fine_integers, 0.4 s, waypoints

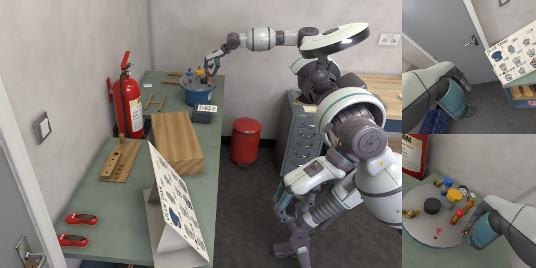R 490 -786 176, 4 -1 -100, 94 -34 4, 5, tips 21 39 153, 24 76 154, 8 54 93. L 417 593 383, 0 0 -100, -97 -26 0, 40, tips 21 -27 153, 30 -88 155, 6 -88 154. Base. Camera 721 1152 1006, -8 -83 -56, -100 7 3
48960,-78625,17629,25522,17841,451,536,2147,3939,15283,2403,7608,15445,815,5423,9306,41684,59275,38301,-24871,19147,3,4035,2110,-2745,15323,2971,-8827,15452,598,-8815,15434,0,0,0

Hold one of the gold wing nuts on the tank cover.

48919,-78485,17678,29045,10968,304,0,2184,4607,15127,2465,7028,15311,815,5423,9056,41702,59326,38266,-24876,19151,-3,4063,2102,-2699,15323,2968,-8843,15455,601,-8818,15430,10,-4,-1
